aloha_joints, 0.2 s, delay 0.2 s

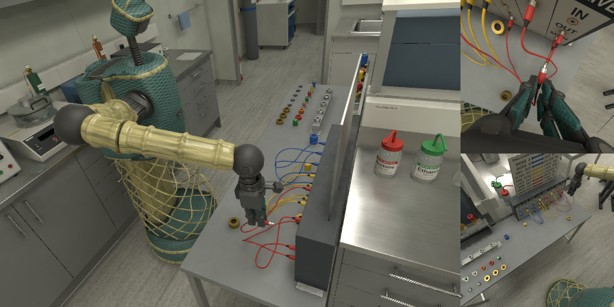R joints 144 57 22 85 -60 -73 10, 750 -614 189, 4 2 -100, -4 -100 -2, 12. Torso joints 614. Camera 915 -1163 875, -30 74 -60, 95 28 -12
[2.518, 0.991, 0.384, 1.483, -1.054, -1.276, 0.175, 0.10, 0.614]

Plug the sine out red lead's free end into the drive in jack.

[2.414, 0.940, 0.406, 1.371, -1.021, -1.243, 0.206, 0.00, 0.615]
